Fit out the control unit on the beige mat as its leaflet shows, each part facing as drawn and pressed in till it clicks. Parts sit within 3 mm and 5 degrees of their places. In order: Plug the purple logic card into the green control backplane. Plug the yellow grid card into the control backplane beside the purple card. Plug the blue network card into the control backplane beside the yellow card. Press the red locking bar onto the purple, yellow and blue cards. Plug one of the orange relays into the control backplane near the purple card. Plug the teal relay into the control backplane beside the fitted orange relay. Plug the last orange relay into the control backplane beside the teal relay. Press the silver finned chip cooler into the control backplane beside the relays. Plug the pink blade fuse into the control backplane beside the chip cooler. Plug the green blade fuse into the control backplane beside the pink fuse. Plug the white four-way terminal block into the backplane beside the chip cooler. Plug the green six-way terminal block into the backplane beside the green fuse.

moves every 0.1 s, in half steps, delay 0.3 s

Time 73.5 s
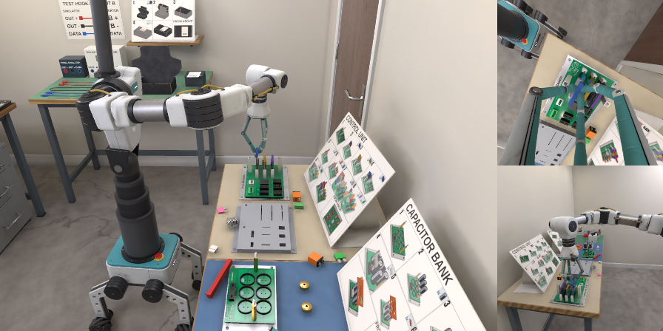C531 R508679572499600499600501492003t500488699i505504698m497504699e469604494

R497528503
R497530503
R497528503
R497526503
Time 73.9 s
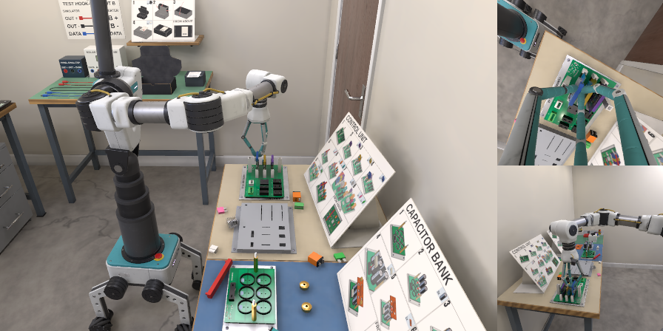C531 R508683572499600499600501492002t500489698i505504697m497504699e469605494

R498532501t499538482i461477475m541474472
R500532500t500537483
Rt500536483
hold
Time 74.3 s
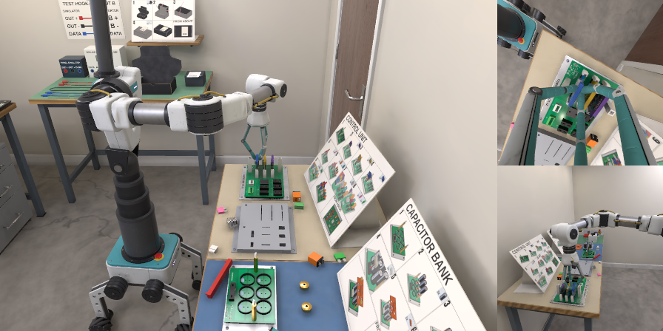C531 R508687572499600500600501492002t500489698i505504697m498504698e469607493

hold
R500518500t500529488i469480482m533477479
R500508500498500501500t500519493i480487490m522484488
R500502500t500507498i493495497m508494497
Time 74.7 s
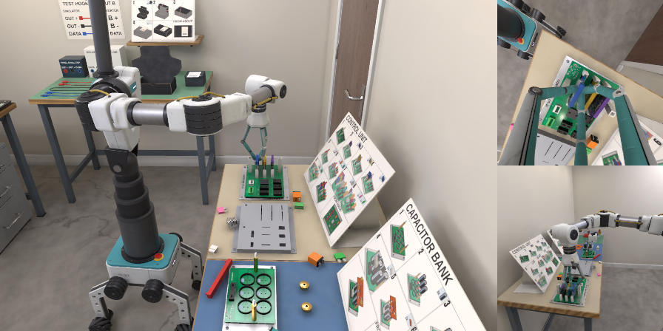C531 R508688572499600500600501492002t500490697i504505697m498505698e469608494

R500498500t500500499i499500500m500500501
R498498501t500499500i500501500m499500500
R498498501i501500500m499501500
Rt500499500i501500500m499501499
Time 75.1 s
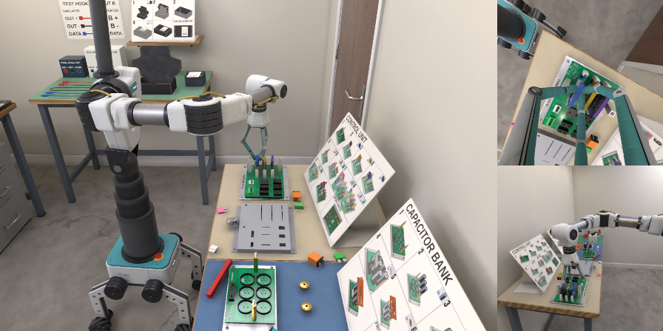C531 R508687572499600500600501492004t500488698i505505697m497505699e469608494

hold
Rt500499499i501501499m499500499
hold
R498486501
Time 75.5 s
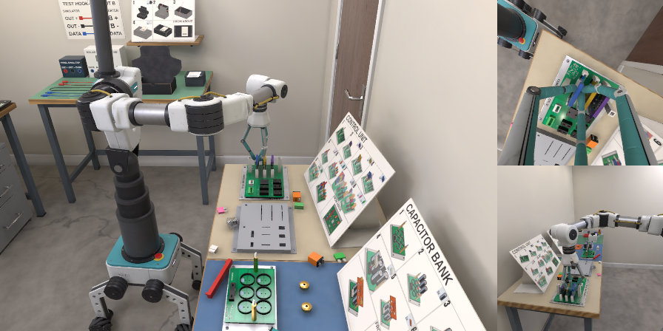C531 R508687572498600499600501492008t500486698i507506697m495507699e469608494

R498466501
R498454501500508500500
R497460500500522500500
R496474495500536500500t500499502i503501502m493502501
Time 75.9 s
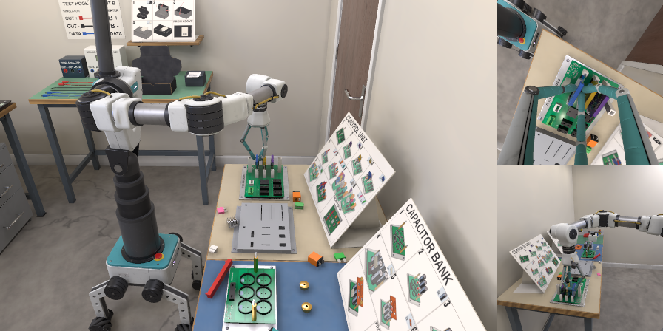C531 R508686572499600499600501492010t500485697i508507697m494507698e469607493

R495484491500548503500i505501502m492502501
R495488484500556503500i505501502
R492490478500560503500e490490478
R490492472498562501500t500494501i507503501m493503501
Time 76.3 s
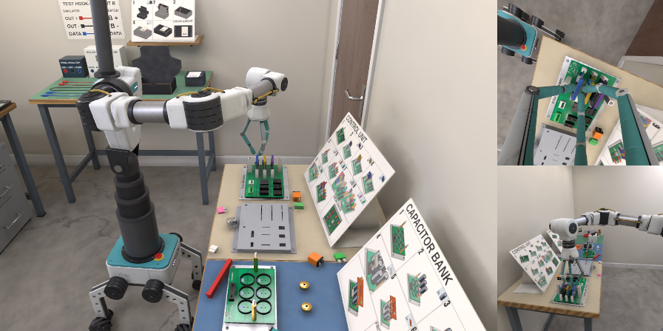C531 R508680571498600500597502475016t500484699i511508698m489508699e468604492

R490494465498562501500t500488501i511506501m489505501
R486494457500562503500t500484500i515508500m486508500
R485494450500562503500t500484500i515509500m485508500
R483494444500564503500t500484500i515509500m485509500
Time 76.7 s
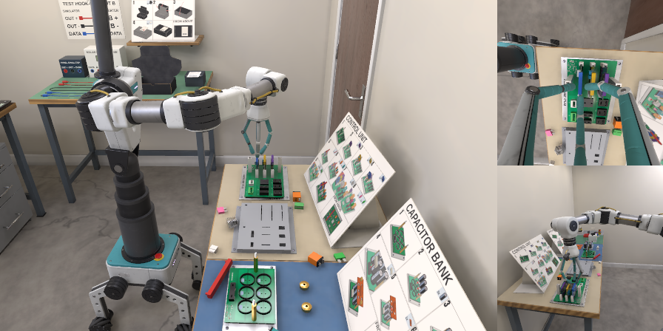C531 R507679567497600500584503446027t500480700i517510699m483510700e467603490

R482496440498564501500t500484500i515508500m485508500
R481496435498562501500t500483500i515508500m485508500
R480498431500562503500t500483500i515508500m485508500
R479498427498562504500t500484500i515509500m485509500
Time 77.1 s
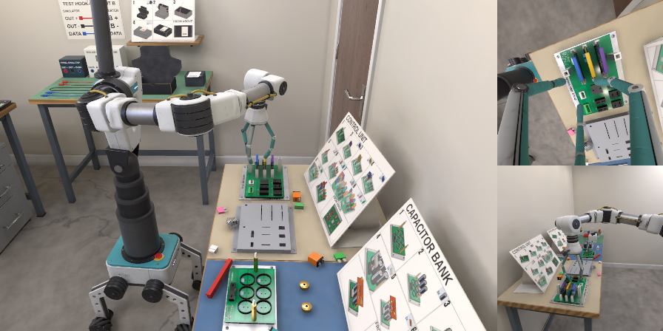C531 R505678558496600502558504419072t500457700i536521700m463521700e463602482

R477498424498562504500t500484500i514509500m486509500e453498438
R476498419498562504500t500484500i514509500m486509500e448494439
R475498418498562504500t500484500i514508500m486508500e442498434
R474500413498564504500t500485499i513507499m487507499
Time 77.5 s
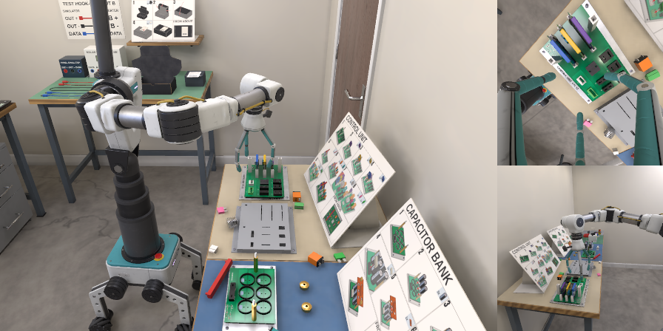C531 R501678544495600503520504402123t500432700i559534700m441534700e454602469

R474502410497564505500
R474500408497562505500t500496500i504502500
R473500406497562505500
R472500405497562505500
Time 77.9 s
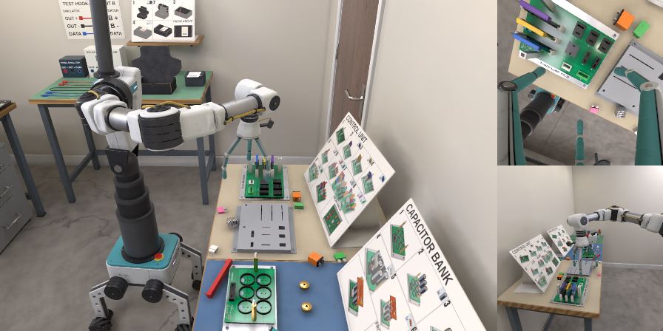C531 R497679531494600504487504401160t500413699i574543700m426543700e447602461

R472502405497562505500
R473502403495562504500e428506453
R472504402495562504500
R472504402497562505500
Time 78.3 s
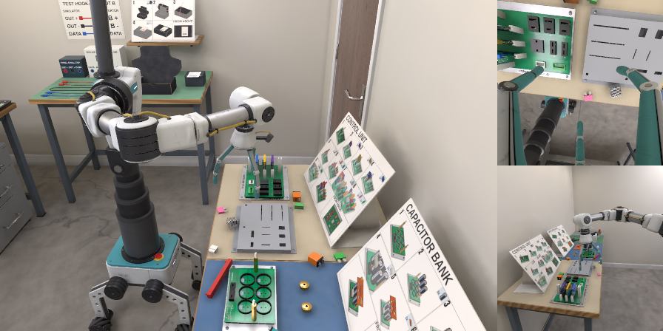C531 R493679515493600505452501412164t500411700i577544700m424544699e435603451

R470504403497562505500
R473504403497562505500
R472504405495562507500
R473506406495562507500
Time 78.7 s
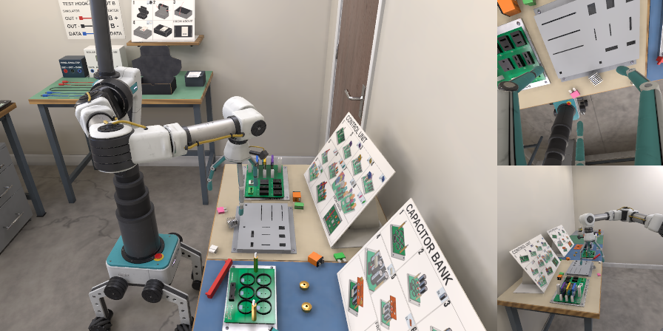C531 R488680498493600506423498436164t500411700i577544700m424544699e422605443

R474506408495562507500
R473506409495562507500
R474506410494562505500e445510483
R475506415494562505500e450506486
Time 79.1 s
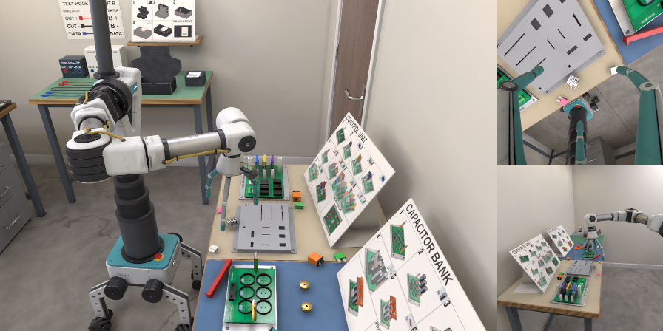C531 R484681481492599507405494469164t500411700i577544700m424544699e411608437

R476506416494562505500
R477506421495562507500
R477508424495562507500
R479508430495562507500
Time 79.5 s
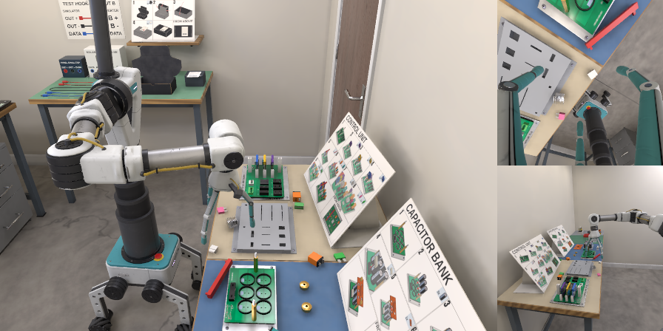C531 R479683464491599508401490510164t500411700i577544700m424544699e399610434

R479508432493562508500
R481508438493562508500
R482510443493562508500
R483510450493562508500
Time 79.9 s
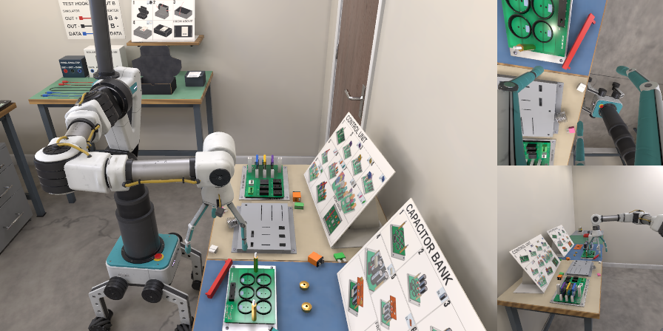C531 R475685452490599509410487542164t500411700i577544700m424544699e394612433

R484510454493562508500
R486510460493560508500
R488510466493560508500
R491510473493560508500
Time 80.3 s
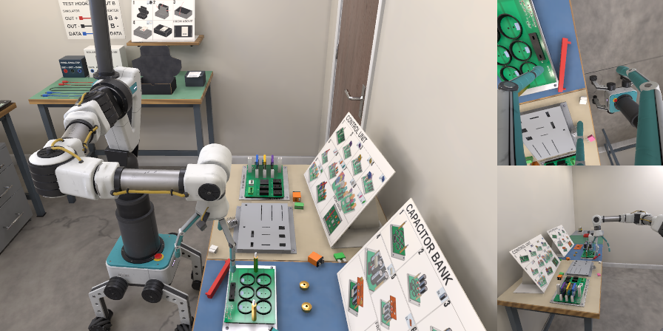C531 R473687442489599510432485572164t500411700i577544700m424544699e391613433

R492510481493556508500
R493508488494550505500
R495508494494544505500
R496504498495534504500
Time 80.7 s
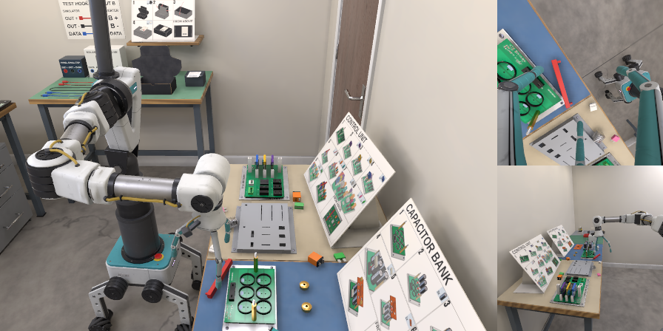C531 R471689436488599511463485592164t500411700i577544700m424544699e390614432

hold
hold
R498498501500502500500
hold
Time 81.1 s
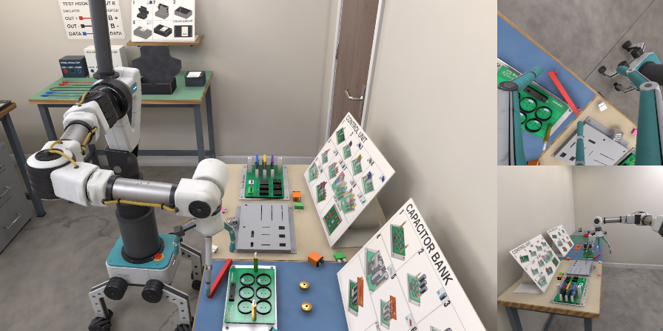C531 R470691434487599511487488598164t500411700i577544700m424544699e390615432

hold
R498496504
R498496504
hold
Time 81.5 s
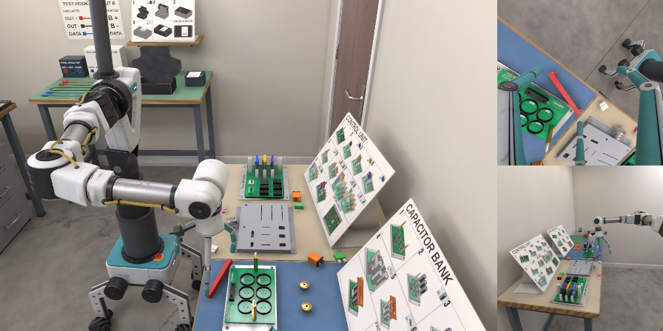C531 R470691434487599511489488599164t500411700i577544700m424544699e390615432

hold
R498506504497500490500
R496516508493500482500
R495524509493500482500
R495526509496500485500
R496528508
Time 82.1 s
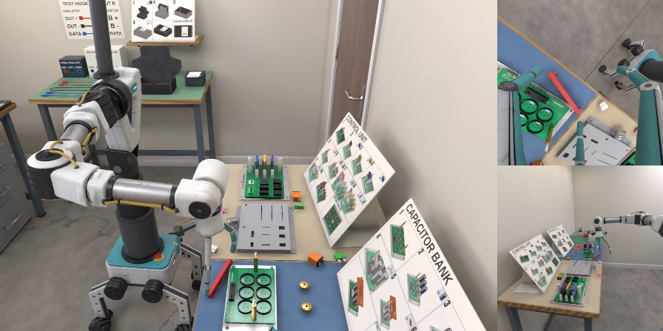C531 R470691434488599511489488599164t500411700i577544700m424544699e389615432

R495528507
R494520505
R497512503t500503500i498499500m503498500
Rt500508500i493496500m505497500
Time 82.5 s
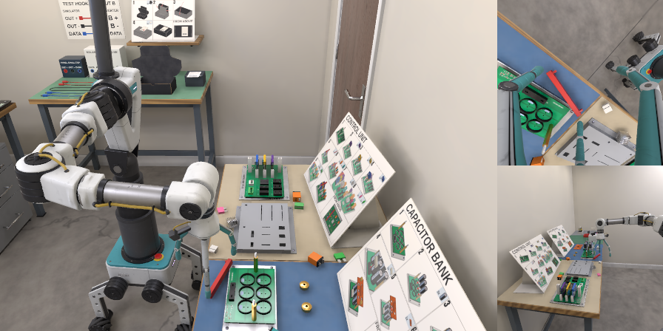C531 R471696435498600508488492599164t500411700i577544700m424544699e383617432

Rt500510500i491495500
Rt500504500i497498500m505498500
Rm503498501
Rt500504501i495497501m509493502
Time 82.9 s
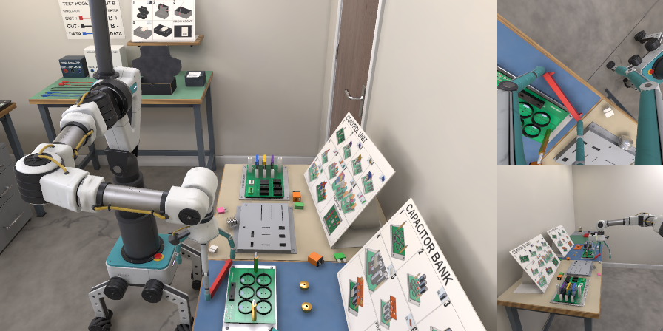C531 R470699436498600508488492599156t500415700i573542700m427542699e382617432

Rt500511502i488493502m513490503
Rt500513502i486492502m515489503
Rt500513502m512488502
Rt500514501i494497500m512485502
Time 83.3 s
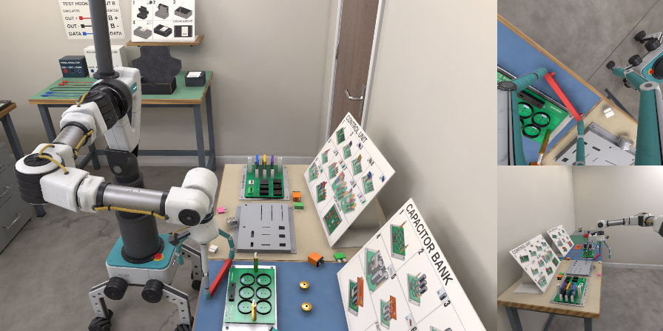C531 R470699435498600508488492599148t500418699i568539700m430542700e382617432

Rt500512501i498499500m511484502
Rt500509501i502501500m508485502
Rt500506501i506504499m505488501
Rt500505501i508505499m503490501
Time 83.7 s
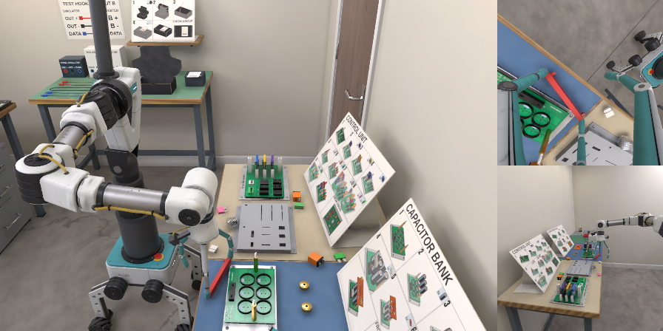C531 R470699435498600508488492599135t500421700i554531702m433544700e382617432

Rt500504501i507504499m503492501
Rt500503501i506503499m504494501
R497492503t500506501i501500500m508492502
R497472503t500511502i493496501m514488503
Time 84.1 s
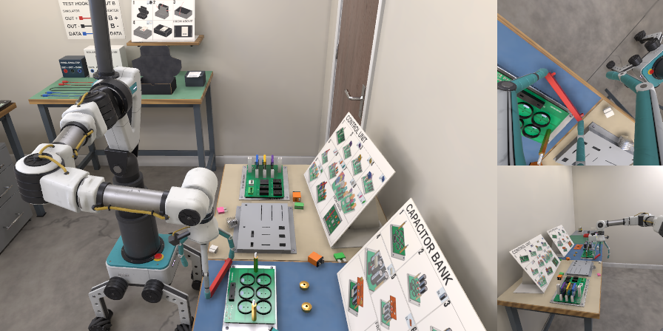C531 R470699435498600508488492599141t500421699i559535701m429542699e382617432

R501448507498502501500t500513502i489494502m517487503
R518440535501510504500t500513502i491495501
R536448566502520509500t500511502i498499500m512486502e552478501
R552464597502524509500t500508501i504502499m507487501e577474507
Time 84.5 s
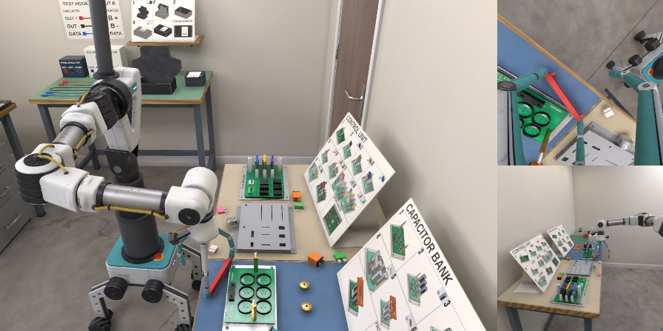C531 R470698435498600508488492599142t500420699i561535701m430542699e382617432

R561476613502522509500t501506501i507504499m504489501e587472512
R564484621503518507500t501505501i508504499m503491501e591476517
R564490623502516506500t501504501i507504499m503493501e597478522
R564496623502516506500e595482526
